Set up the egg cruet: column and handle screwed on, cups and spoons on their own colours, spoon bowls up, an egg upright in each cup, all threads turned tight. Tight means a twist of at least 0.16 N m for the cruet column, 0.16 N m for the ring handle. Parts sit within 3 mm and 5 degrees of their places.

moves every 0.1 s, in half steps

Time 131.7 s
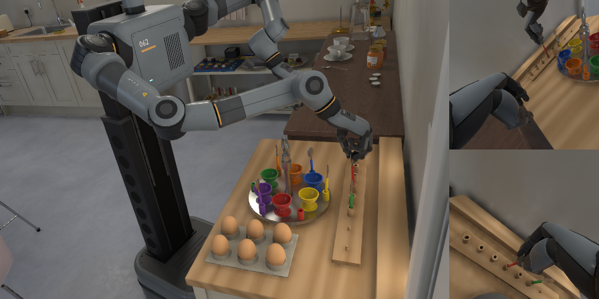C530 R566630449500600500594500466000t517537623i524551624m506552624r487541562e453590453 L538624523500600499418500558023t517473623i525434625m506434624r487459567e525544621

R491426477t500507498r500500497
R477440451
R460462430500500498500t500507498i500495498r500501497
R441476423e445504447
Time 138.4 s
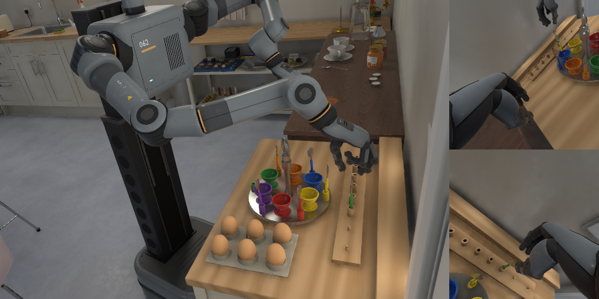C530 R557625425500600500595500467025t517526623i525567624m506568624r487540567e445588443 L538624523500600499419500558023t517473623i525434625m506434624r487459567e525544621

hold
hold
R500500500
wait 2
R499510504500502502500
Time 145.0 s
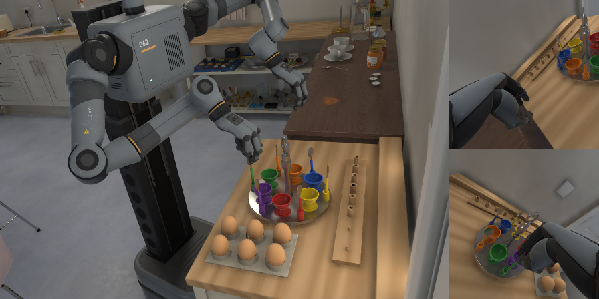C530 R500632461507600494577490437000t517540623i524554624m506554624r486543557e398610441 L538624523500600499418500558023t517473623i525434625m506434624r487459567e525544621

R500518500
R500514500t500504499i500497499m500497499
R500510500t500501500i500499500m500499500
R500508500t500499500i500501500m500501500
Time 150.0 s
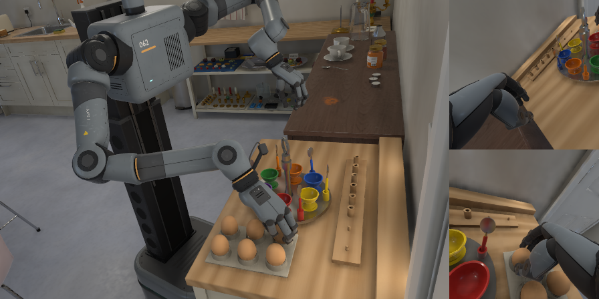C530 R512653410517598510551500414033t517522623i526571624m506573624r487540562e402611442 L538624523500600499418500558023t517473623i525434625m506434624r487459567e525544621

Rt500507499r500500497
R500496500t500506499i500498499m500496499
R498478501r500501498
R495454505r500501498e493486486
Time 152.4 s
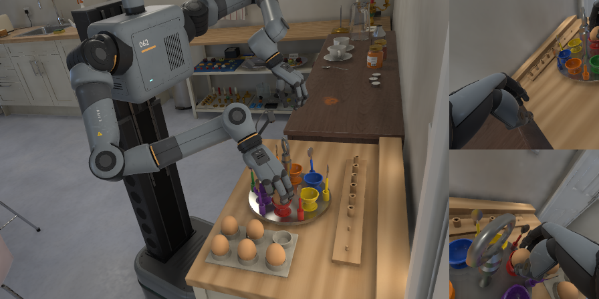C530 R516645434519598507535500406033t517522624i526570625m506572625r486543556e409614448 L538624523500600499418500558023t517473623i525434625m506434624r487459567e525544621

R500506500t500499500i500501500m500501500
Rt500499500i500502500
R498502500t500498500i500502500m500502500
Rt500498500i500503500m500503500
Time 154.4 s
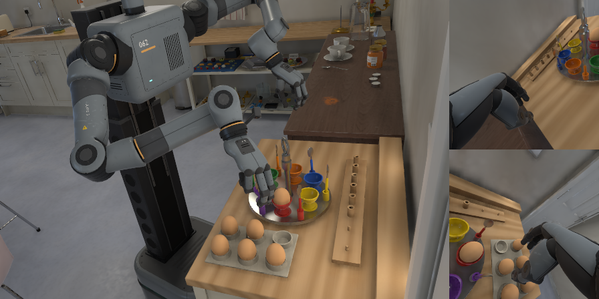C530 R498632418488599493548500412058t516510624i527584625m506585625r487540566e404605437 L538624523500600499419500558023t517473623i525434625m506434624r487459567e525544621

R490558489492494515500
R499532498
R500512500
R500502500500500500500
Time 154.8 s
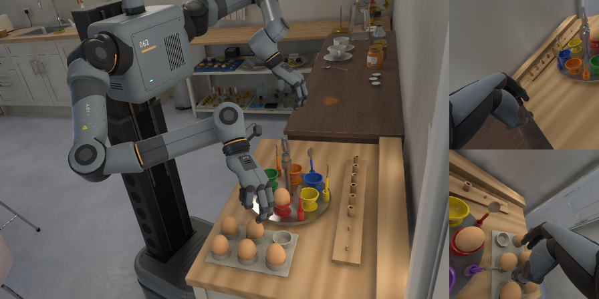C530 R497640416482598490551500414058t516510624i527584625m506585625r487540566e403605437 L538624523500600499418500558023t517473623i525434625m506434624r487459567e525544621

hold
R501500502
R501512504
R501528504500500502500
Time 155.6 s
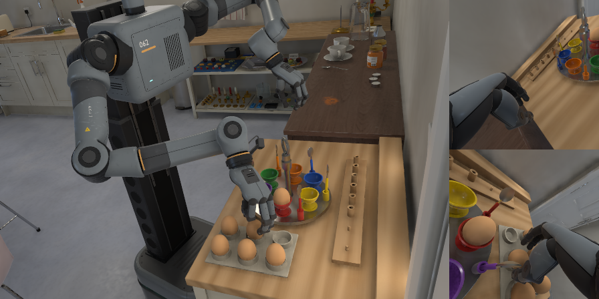C530 R497651417481598489551500414053t517512624i527582625m506582625r487540566e403607439 L538624523500600499418500558023t517473623i525434625m506434624r487459567e525544621

R500518500t500511500i499488500m500488500
Rt500506500i499493500m500496500
Rt501503499i500499499m500498499
Rt501506498i500499499m500496498r500501498
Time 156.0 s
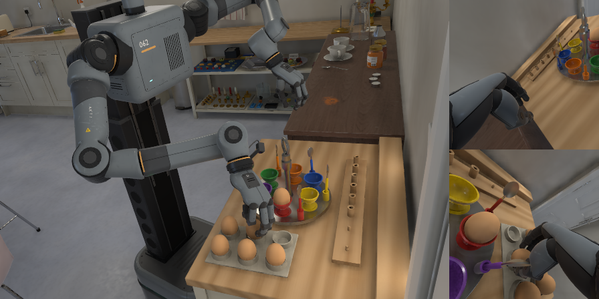C530 R497653417481598489551500414035t516521624i526572625m506573625r487540566e403608439 L538624523500600499418500558023t517473623i525434625m506434624r487459567e525544621

Rt501509498i500497499m500495498r500500497
hold
Rt500508499i500495500m500494499r500500497
Rr500500497
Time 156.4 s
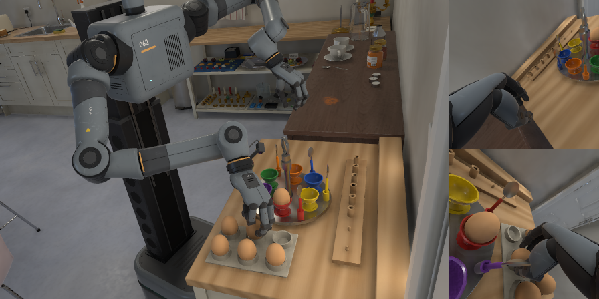C530 R497653417481598489551500414033t517522623i526571624m506573624r487540563e403608439 L538624523500600499418500558023t517473623i525434625m506434624r487459567e525544621

Rt500509499m500493499
Rr500500497
R500496500
R500474500
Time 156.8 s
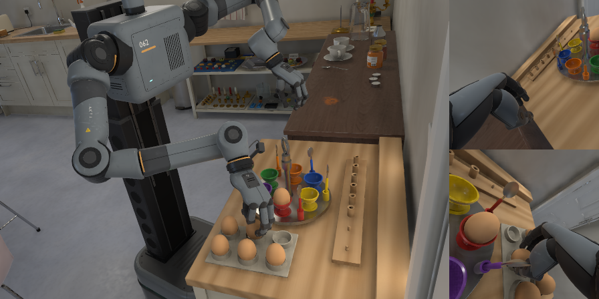C530 R497653417481598489551500414033t517522624i526570625m506572625r487540560e403608439 L538624523500600499418500558023t517473623i525434625m506434624r487459567e525544621

R504448501500498500500t500510498r500501498
R517424506500488500500e511476480
R532410512500476500500e520470476
R546408520500468500500r500501499e533468477
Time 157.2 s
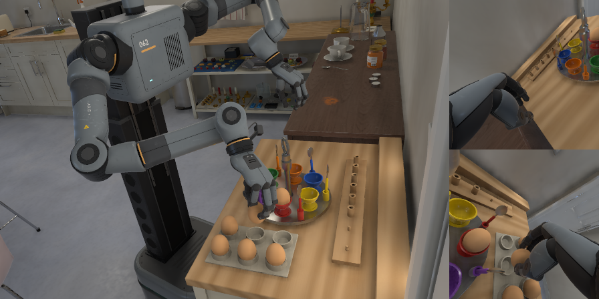C530 R500641417482598488556500417033t516522624i526570625m506572625r487541558e405604436 L538624523500600499418500558023t517473623i525434625m506434624r487459567e525544621

R557414529500464500500
R565420537500462500500
R567426544500462500500
R568432548500462500500
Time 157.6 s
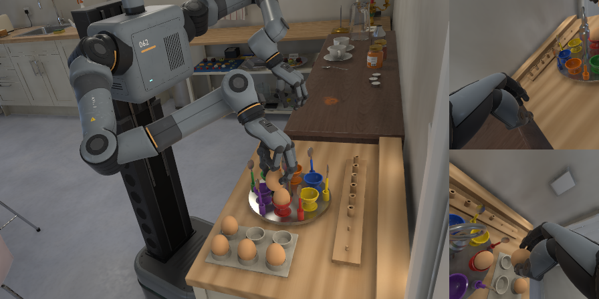C530 R514621425486598483578500438033t516522624i526570625m506572625r487542557e416598433 L538624523500600499418500558023t517473623i525434625m506434624r487459567e525544621

R571436555500462500500
R571446561500462500500
R569456569500464500500
R567476577500476500500e563478518
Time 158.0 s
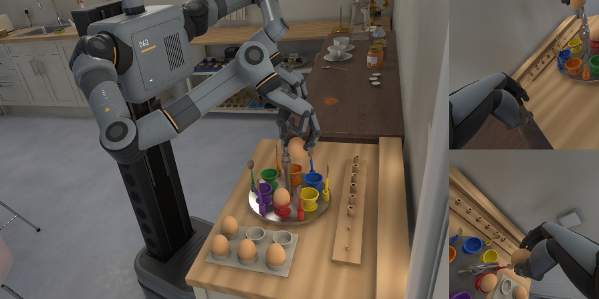C530 R530609438491598480593501462033t516522624i526570625m506572625r487542557e429592435 L538624523500600499418500558023t517473623i525434625m506434624r487459567e525544621

R562500580500490500500
R548538570
R531572555500498498500
R512594532
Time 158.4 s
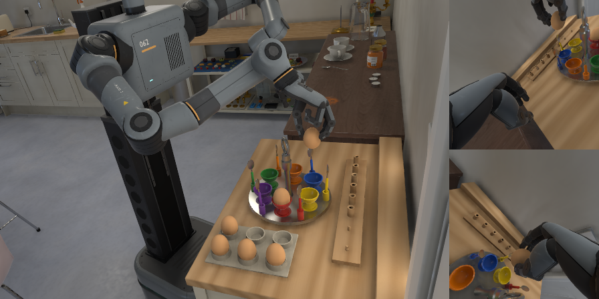C530 R541616453492598480594501467033t516522624i526570625m506572625r487542557e439593441 L538624523500600499418500558023t517473623i525434625m506434624r487459567e525544621

R500600515
R497590505
R496572499
R498540500
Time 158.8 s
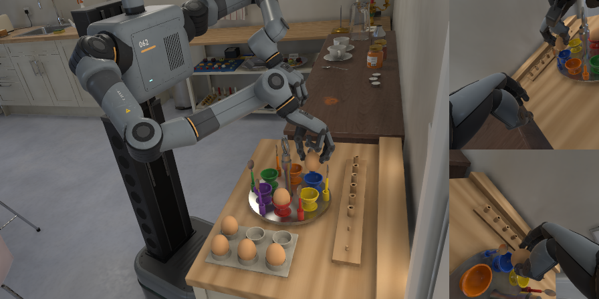C530 R541635455492598480594501467033t516522624i526570625m506572625r487542557e436600445 L538624523500600499418500558023t517473623i525434625m506434624r487459567e525544621

hold
hold
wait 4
R498498500
hold
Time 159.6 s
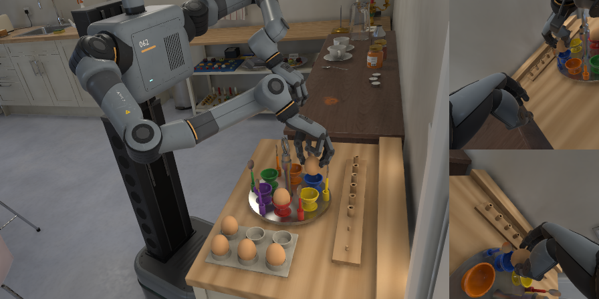C530 R540637455493598480594500467033t516522624i526570625m506572625r487542557e436600445 L538624523500600499418500558023t517473623i525434625m506434624r487459567e525544621

R500498500
hold
R500500500e501494496
R502510500e500496498
R504522499e501502502
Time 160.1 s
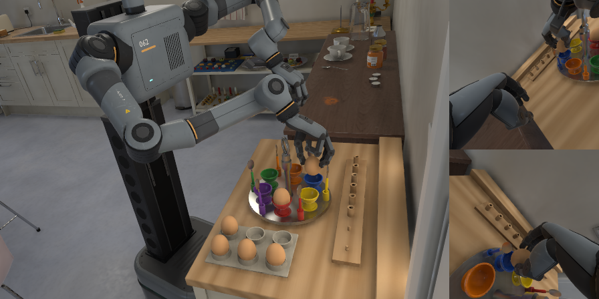C530 R541637455493598480594500467033t516522624i526570625m506572625r487542557e436600445 L538624523500600499418500558023t517473623i525434625m506434624r487459567e525544621

R502530499
R500532500
R500528502
R500522502t501507498i500497499m500495498r500501499
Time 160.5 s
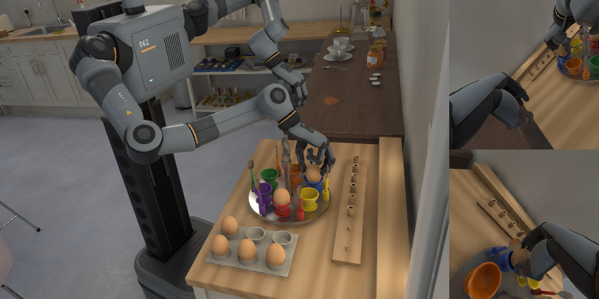C530 R541644455492598480594500467033t516522624i526570625m506572625r487542557e435602446 L538624523500600499418500558023t517473623i525434625m506434624r487459567e525544621

R500514500t500502500i500499500m500498500r500501500
R500508500t500499500i500501500m500501500r500499500
Rt500499500i500502500m500502500r500499501
Rt500499500i500503500m500503500
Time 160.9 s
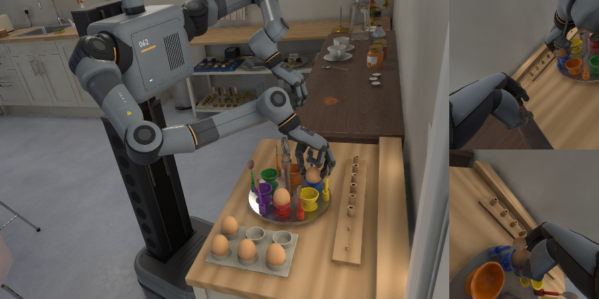C530 R541646455493598480594500467036t516520624i526571625m506573625r487542557e435602446 L538624523500600499418500558023t517473623i525434625m506434624r487459567e525544621

Rt500498500i500503500m500503500
Rt500495500i501506500m500505500r500500501
Rt500493500i501507500m500506500r500499505
Rm500504500r500499505
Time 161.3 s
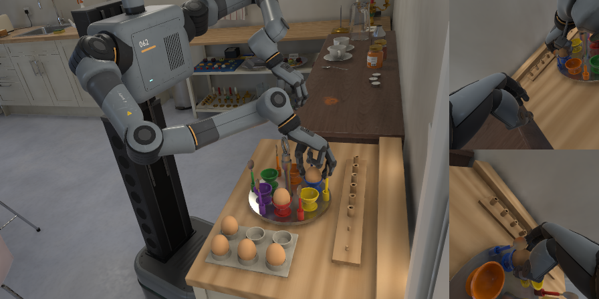C530 R541646455493598480594500467045t516516624i526577625m506578625r487541559e435602446 L538624523500600499418500558023t517473623i525434625m506434624r487459567e525544621

Rt501498500r500499506
R498496500r500499505
R498476500
R502452499t500498500i500502500m500502500
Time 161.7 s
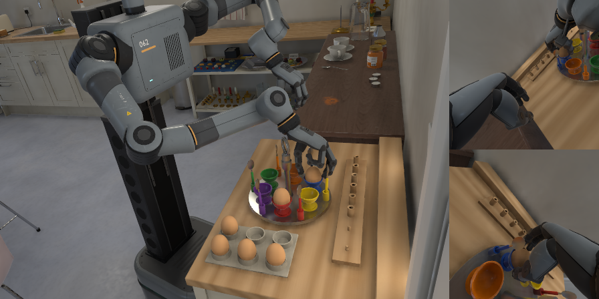C530 R541644455493598480594500467050t517514624i527580625m506580625r487540566e435602446 L538624523500600499418500558023t517473623i525434625m506434624r487459567e525544621

R511430488502494499500t500496500i500504500m500505499r500500501
R520414478506486500500t500496500
R520406468508482500500i500503500
R516406463509480498500m500501500e506454468
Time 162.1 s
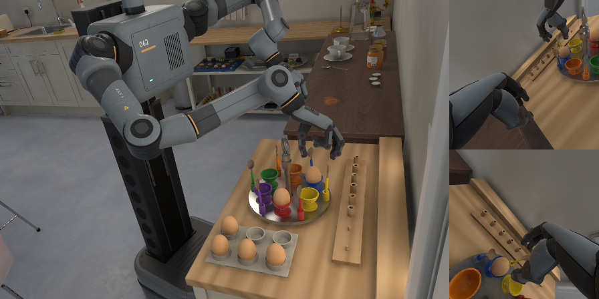C530 R544630452494598482596501473057t517510624i527583625m506584624r487540566e438595442 L538624523500600499418500558023t517473623i525434625m506434624r487459567e525544621

R499410456509480498500
R475420450509480498500
R445452449509478498500
R420486449508478500500
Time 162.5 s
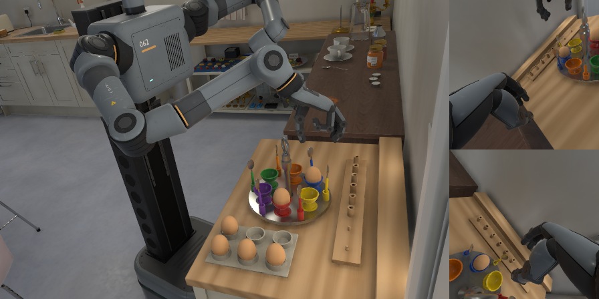C530 R542612443498599488599500489059t517510624i527584625m506585624r487540566e431589434 L538624523500600499418500558023t517473623i525434625m506434624r487459567e525544622

R408512454510478501500
R408528458510478501500
R411540461510480502500
R412544463510480502500
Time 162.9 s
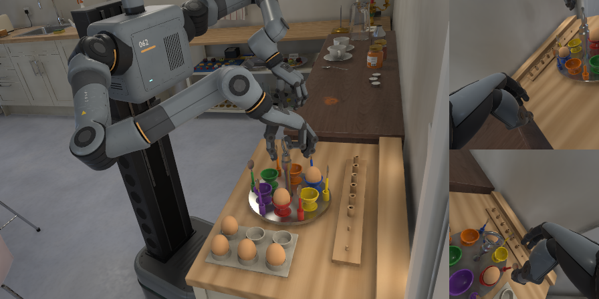C530 R523615433500600494600500505059t517510624i527584625m506585624r487540566e410591428 L538624523500600499419500558023t517473623i525434625m506434624r487459567e525544621

R412546463508482502500
R412548465506484501500
R413552470
R414554474
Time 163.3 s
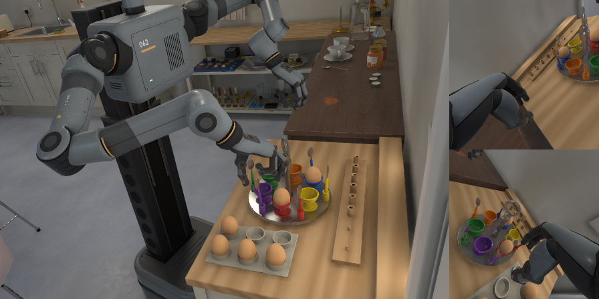C530 R502626425500600499598500518059t517510624i527584625m506585624r487540566e391592428 L538624523500600499419500558023t517473623i525434625m506434624r487459567e525544621

R416554481501500502500
R420554488
R433548497
R448540503
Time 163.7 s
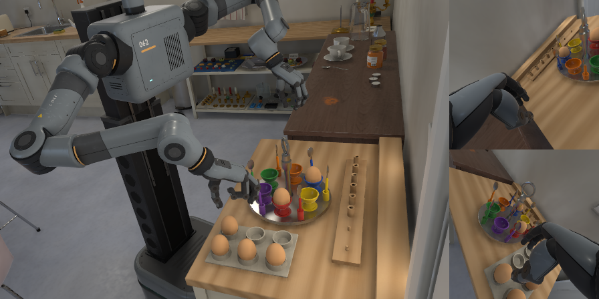C530 R485637422500600500598500518059t517510624i527584625m506585624r487540566e374591432 L538624523500600499419500558023t517473623i525434625m506434624r487459567e525544621

R470522505
hold
hold
R502502500
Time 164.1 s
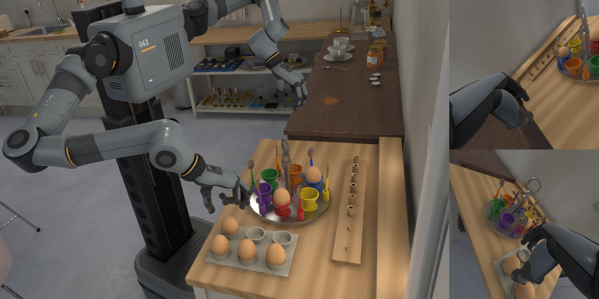C530 R481640422500600500598501518059t517510624i527584625m506585624r487540566e371590434 L538624523500600499418500558023t517473623i525434625m506434624r487459567e525544621

hold
R500500500
R498506500
R497522497500500498500
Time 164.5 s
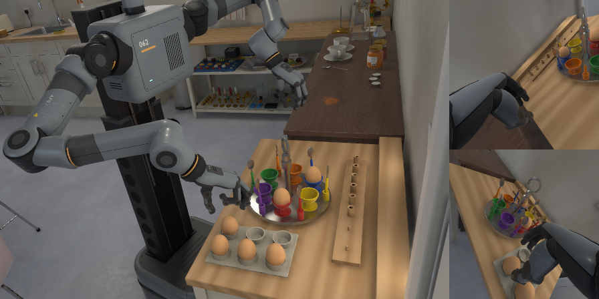C530 R481641422499600500598501518059t517510624i527584625m506585624r487540566e371590434 L538624523500600499418500558023t517473623i525434625m506434624r487459567e525544621

R497538497
R499550498
R500548500t500506500i499494500m500495500
R500540500t500511500i499489500m500489500
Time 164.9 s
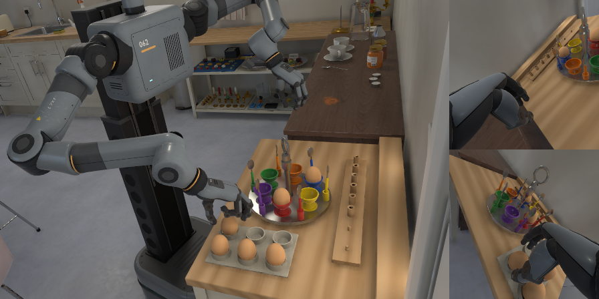C530 R480650422500600500598500518057t517510624i527583625m506584624r487540566e371594436 L538624523500600499418500558023t517473623i525434625m506434624r487459567e525544621

R500526500t500512500i499488500m500488500
R500512500t500511500i499488500m500488500
Rt500508500i500495500m500495500
Rt500499500i500499500m500499500
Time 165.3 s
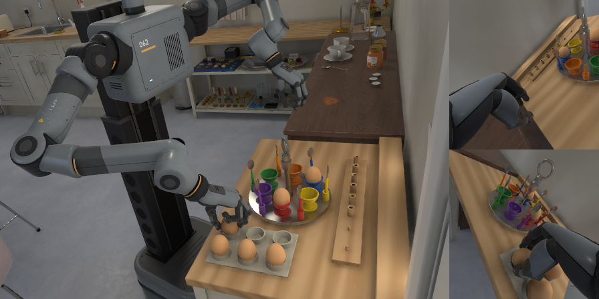C530 R481654422500600500598500518036t517520624i526571625m506572625r487540566e372595436 L538624523500600499418500558023t517473623i525434625m506434624r487459567e525544621

Rt500503499i500499499m500499499
Rt501507498i500496499m500497499r500500497
Rt501511498m500496499
Rt501510498i500496499r500500497
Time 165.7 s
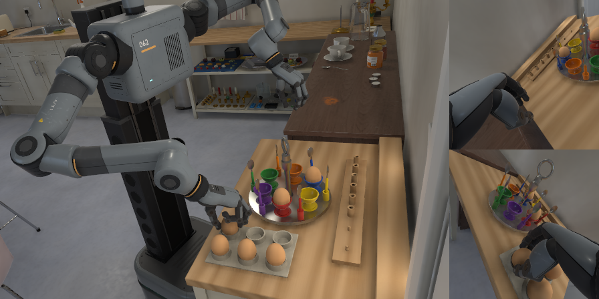C530 R481654422500600500598500518036t517520623i526571625m506572625r487540564e371595436 L538624523500600499418500558023t517473623i525434625m506434624r487459567e525544621

Rt501511498i500494499m500494498r500500497
Rr500500497
hold
R500488502500498500500m500494499r500500497
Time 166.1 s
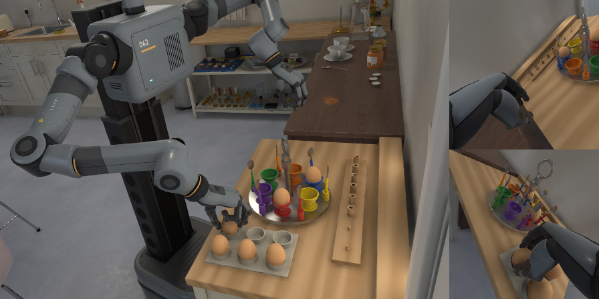C530 R480654422500600500598500518035t517521623i526571625m506572624r487540561e371595436 L538624523500600499418500558023t517473623i525434625m506434624r487459567e525544621

R499466506500496500500
R500448525500490500500
R501440554500480500500r500501498
R508438572500474500500
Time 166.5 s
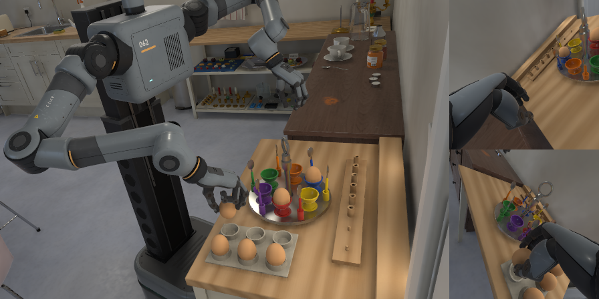C530 R481642430500600500596500528035t517521623i526571625m506572625r487541558e370591435 L538624523500600499418500558023t517473623i525434625m506434624r487459567e525544621

R521438580500472500500
R540442578500470500500r500501499
R559448569502470500500
R575466552501470502500
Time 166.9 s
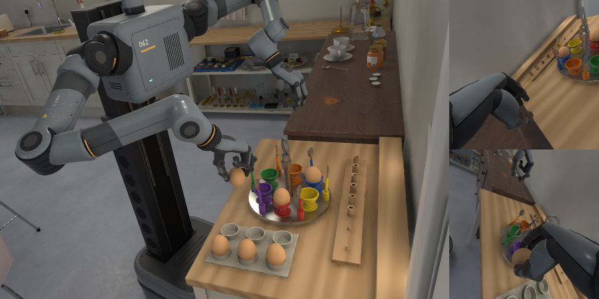C530 R491631445500600500587500549035t517521623i526571625m506572625r487542557e380591431 L538624523500600499418500558023t517473623i525434625m506434624r487459567e525544621

R588490537500470500500
R577516522500474500500
R549538508500478500500
R520538501500486498500
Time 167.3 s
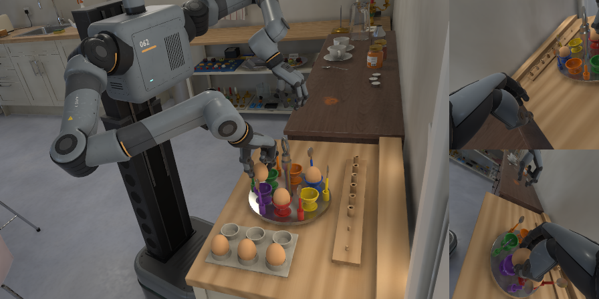C530 R504634450499600500578501563035t517521623i526571625m506572625r487542557e399595429 L538624523500600499418500558023t517473623i525434625m506434624r487459567e525544621

R504520499
hold
hold
hold
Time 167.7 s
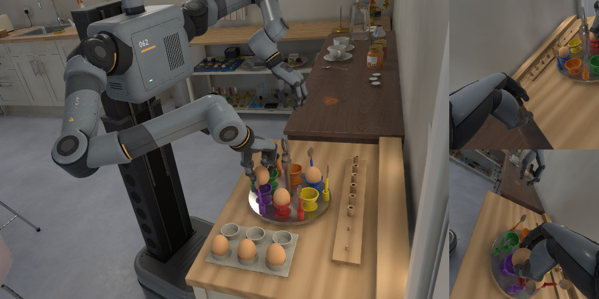C530 R505637449500600500576500565035t517521623i526571625m506572625r487542557e400596430 L538624523500600499419500558023t517473623i525434625m506434624r487459567e525544621

R502512499
R502524499
R500532500
R500532500
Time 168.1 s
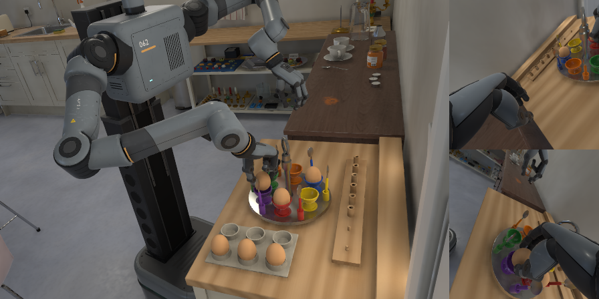C530 R505642449500600500576500565035t517521623i526571625m506572625r487542557e400597431 L538624523500600499418500558023t517473623i525434625m506434624r487459567e525544621

R500528500
R500522500t500508499i500496500m500495499r500501500
R500514500t500503500i500499500m500498500
R500508500t500499500i500501500m500501500r500499500
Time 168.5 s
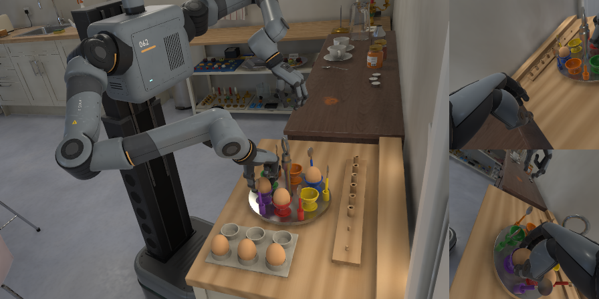C530 R505646449501600500576499565036t517519624i526571625m506572625r486543557e400599432 L538624523500600499418500558023t517473623i525434625m506434624r487459567e525544621

Rt500499500m500502500r500499500
Rt500499500i500502500m500503500
Rt500498500i500503500m500503500
Rt500495500i501507500m500507500r500500502
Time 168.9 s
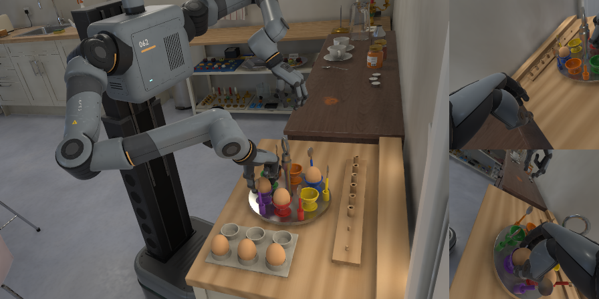C530 R505646449501600500576499565039t517518624i526573625m506574624r487541557e400599432 L538624523500600499418500558023t517473623i525434625m506434624r487459567e525544621

Rt500494500m500508500r500499505
Rt500495500m500506500r500498506
R500496500t500499500m500501500r500499506
R498476500r500500505
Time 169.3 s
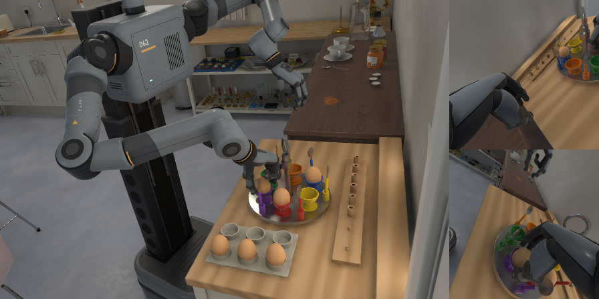C530 R505646449500600500576500565051t517513624i526579625m506581625r487540564e400599432 L538624523500600499418500558023t517473623i525434625m506434624r487459567e525544621

R497452497t500499500i500503500m500501500
R492430482495504497500t500496500i500505500m500504500r500500502
R489424460491508494500
R492442432489512493500
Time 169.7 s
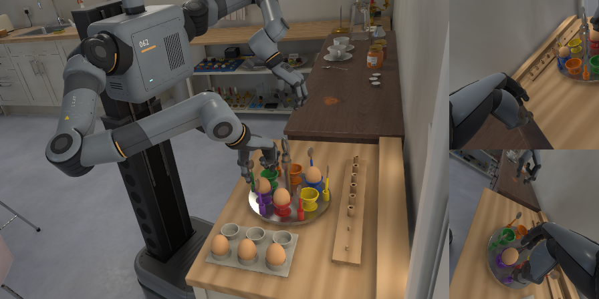C530 R504632443504600496579500562058t517510624i527584625m506584625r487540566e397594429 L538624523500600499418500558023t517473623i525434625m506434624r487459567e525544621

R502470412488514491500
R511498400484514490500
R513516400484514490500
R512522398487512493500
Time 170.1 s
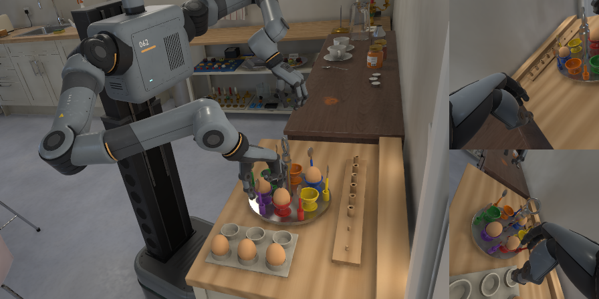C530 R505631424509599486584500554058t517509624i527584625m506584625r487540566e395591428 L538624523500600499418500558023t517473623i525434625m506434624r487459567e525544621

R507526399491508496500
R505526400
R500526403
R498524417
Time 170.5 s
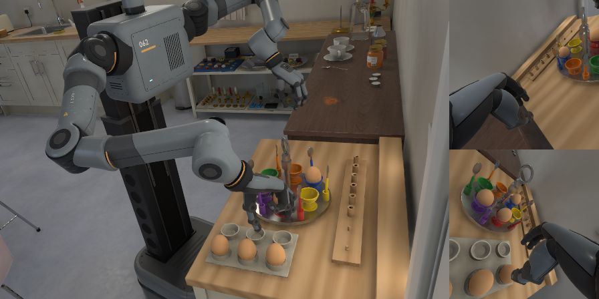C530 R506637402510598482586500551059t517509624i527584625m506584625r487540566e400590427 L538624523500600499418500558023t517473623i525434625m506434624r487459567e525544621

R499522440
R498514468
R499504489
hold
